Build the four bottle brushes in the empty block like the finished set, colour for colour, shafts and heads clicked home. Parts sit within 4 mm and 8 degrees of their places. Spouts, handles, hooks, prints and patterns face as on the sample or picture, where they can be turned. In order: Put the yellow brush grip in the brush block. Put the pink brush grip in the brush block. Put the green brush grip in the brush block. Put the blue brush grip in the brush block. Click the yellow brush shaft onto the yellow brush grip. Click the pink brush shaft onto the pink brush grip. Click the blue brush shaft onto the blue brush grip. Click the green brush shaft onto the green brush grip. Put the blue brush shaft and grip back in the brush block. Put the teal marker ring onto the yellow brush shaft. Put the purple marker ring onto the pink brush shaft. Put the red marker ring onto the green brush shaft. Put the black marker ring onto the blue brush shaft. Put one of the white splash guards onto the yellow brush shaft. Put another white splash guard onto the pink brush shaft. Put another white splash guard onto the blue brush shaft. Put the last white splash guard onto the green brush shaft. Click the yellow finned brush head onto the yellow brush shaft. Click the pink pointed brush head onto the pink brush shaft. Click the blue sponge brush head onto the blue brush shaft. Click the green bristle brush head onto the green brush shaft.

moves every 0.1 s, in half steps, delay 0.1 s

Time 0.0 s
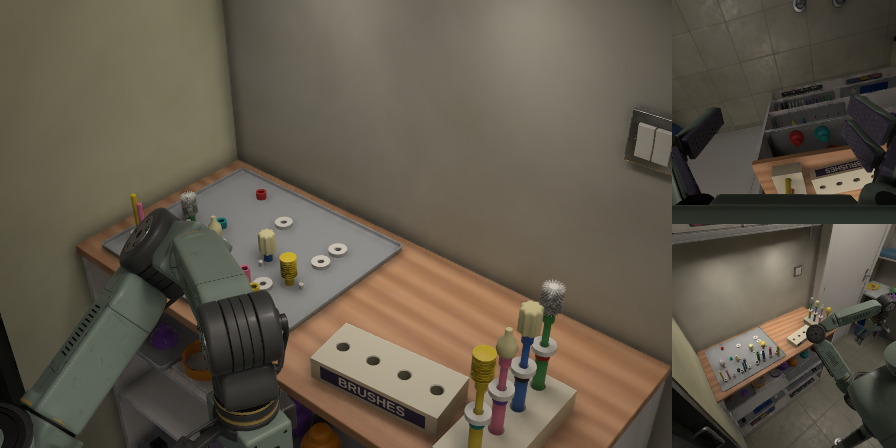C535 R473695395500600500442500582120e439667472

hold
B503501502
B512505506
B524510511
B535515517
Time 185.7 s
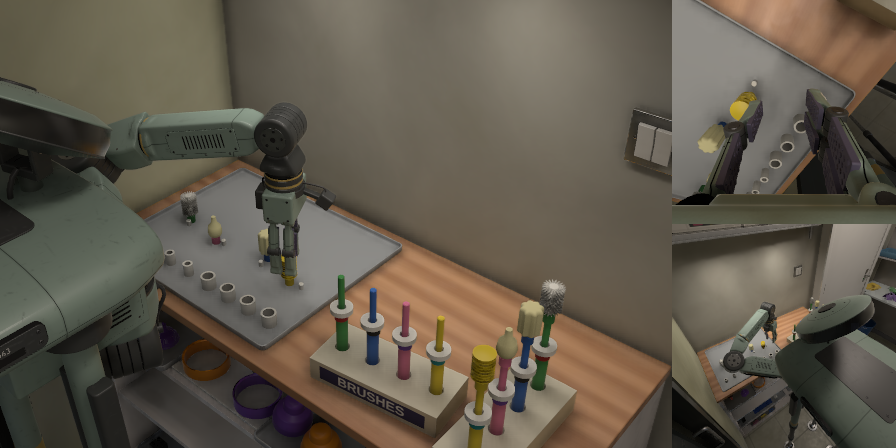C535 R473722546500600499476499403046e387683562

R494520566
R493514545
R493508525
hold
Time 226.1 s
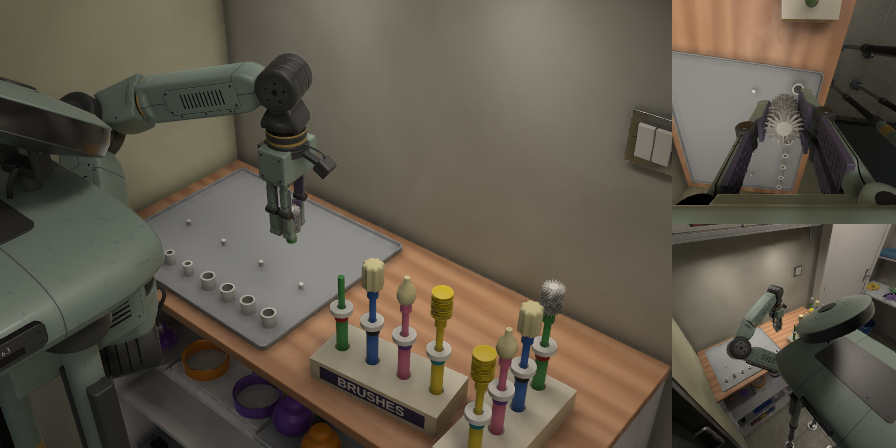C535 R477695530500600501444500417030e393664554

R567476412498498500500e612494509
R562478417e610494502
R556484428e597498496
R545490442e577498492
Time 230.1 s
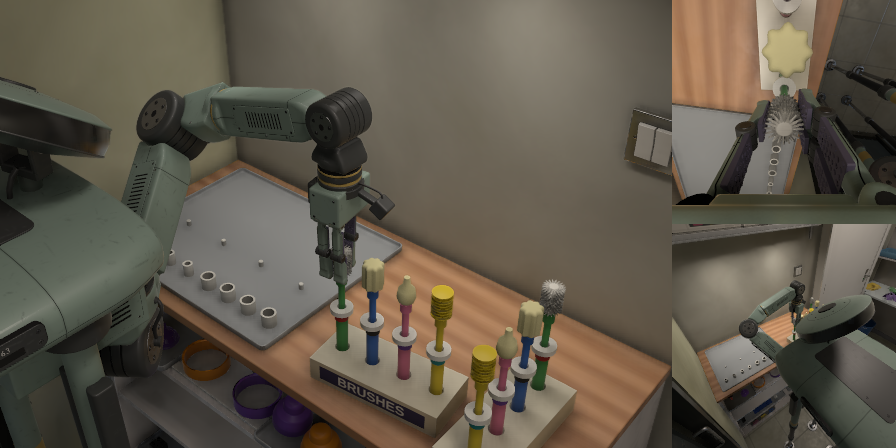C535 R496697505500600500445500416030e428665556

hold
hold
R500504500500500500523
hold
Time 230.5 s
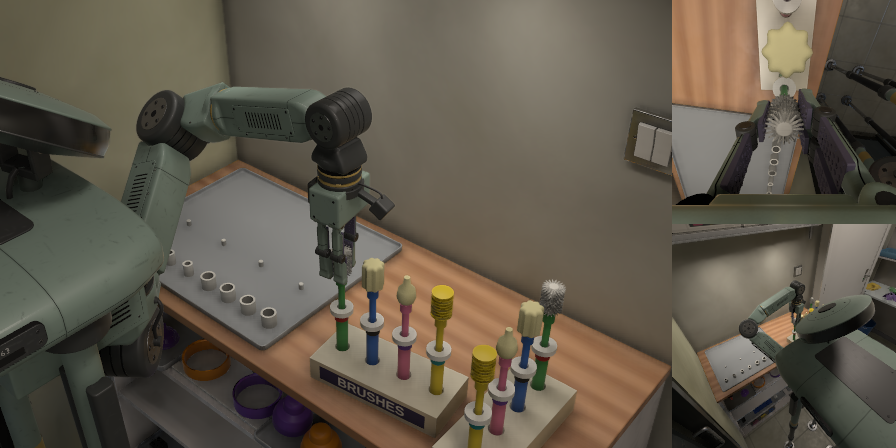C535 R496697505500600500445500416030e428665556

hold
hold
hold
hold
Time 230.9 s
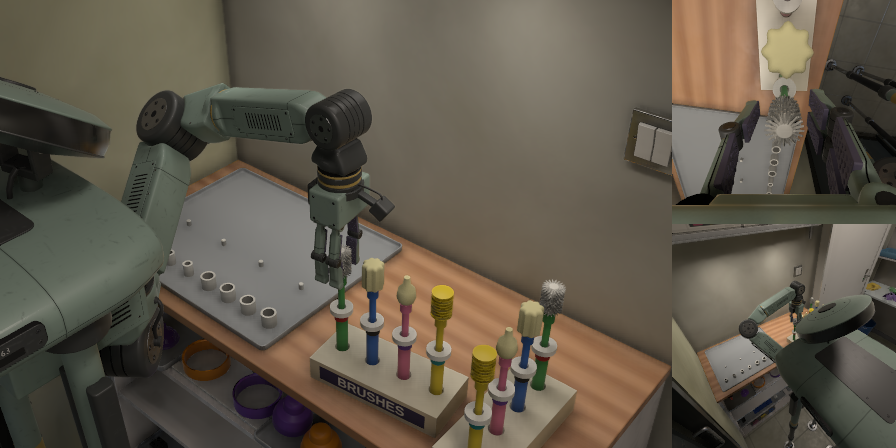C535 R496697505500600500445500416053e428666557

R500492500
R500480500
R500466500
R500452500
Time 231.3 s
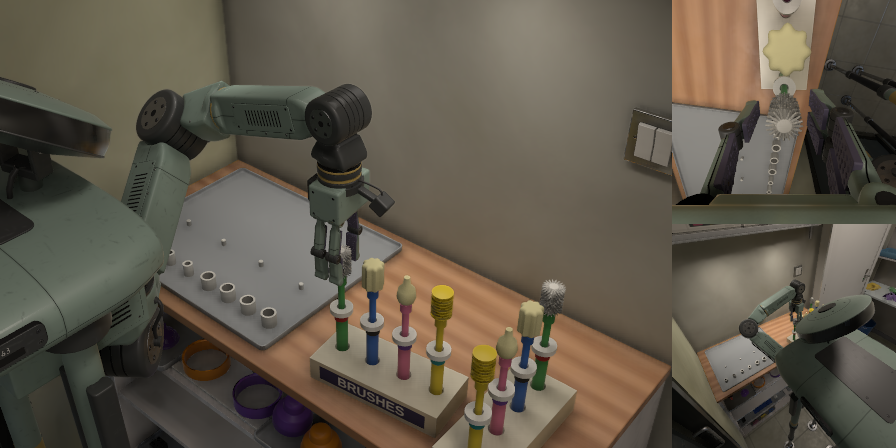C535 R496695505500600500445500416053e428665556

R497450504
R494458509
R486472526
R474482548
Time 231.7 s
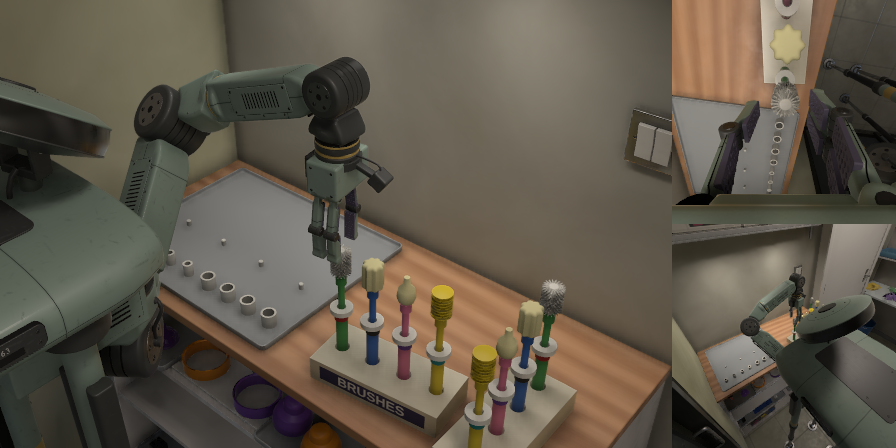C535 R495685506500600500445500416053e428661554

R463486570
R454486584e436516515
R451488586e422502504
R455488578e420490493
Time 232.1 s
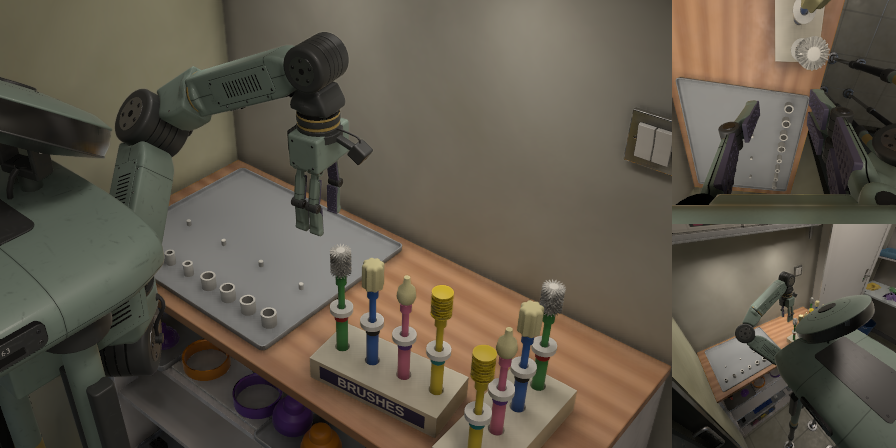C535 R487682521500600500445500416053e419665557

R465490562e439488489
R477494542e459492489
R486498526e477494493
hold
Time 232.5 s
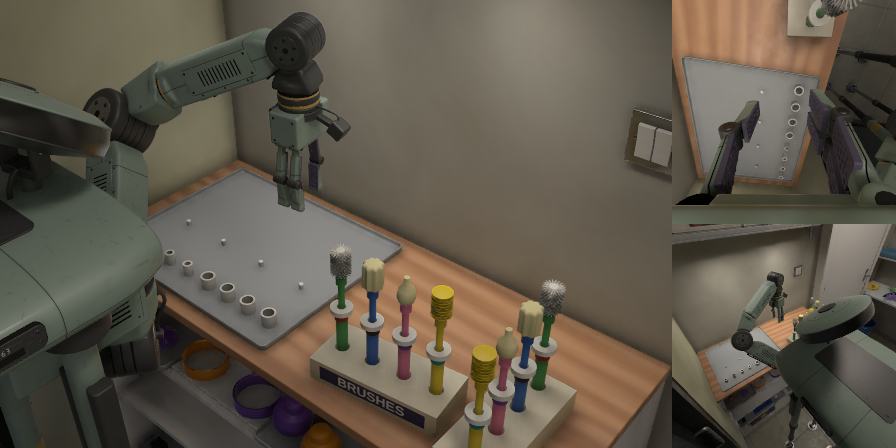C535 R481681533500600499445500416053e406663556

hold
hold
R500500500
hold
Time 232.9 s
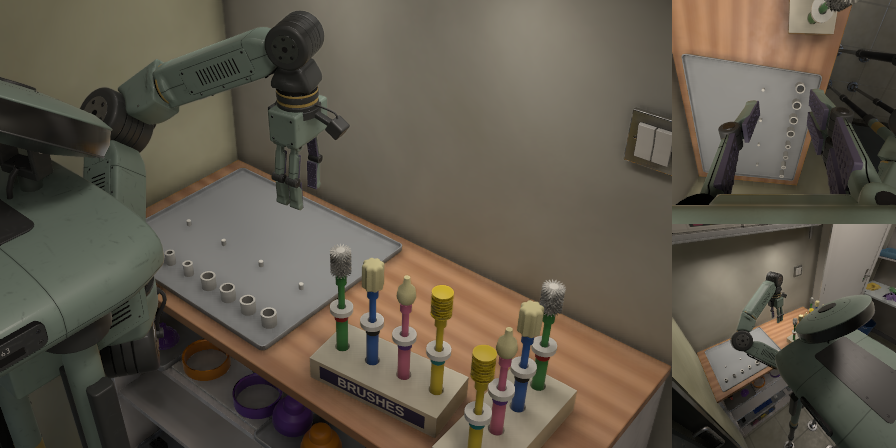C535 R480681533500600500445500416053e404663556

hold
hold
hold
hold
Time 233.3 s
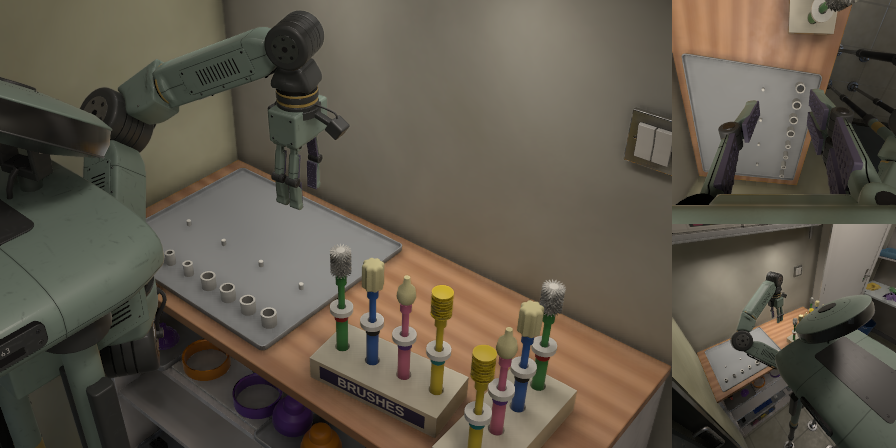C535 R480680533500600500445500416053e404663556

hold
hold
hold
hold
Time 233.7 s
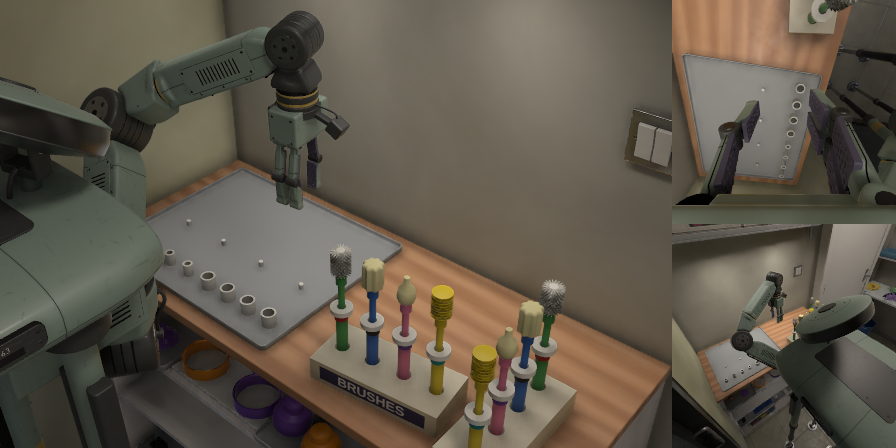C535 R480680533500600500445500416053e404663556

hold
hold
hold
hold
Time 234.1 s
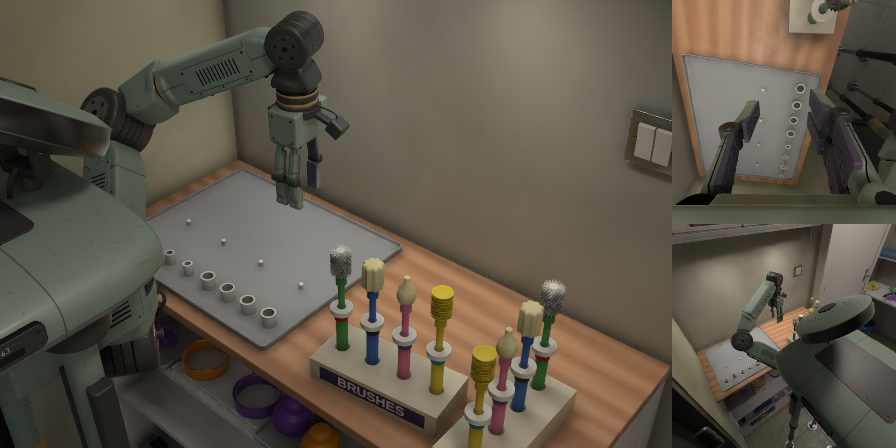C535 R480680533500600500445500416053e404663556

done
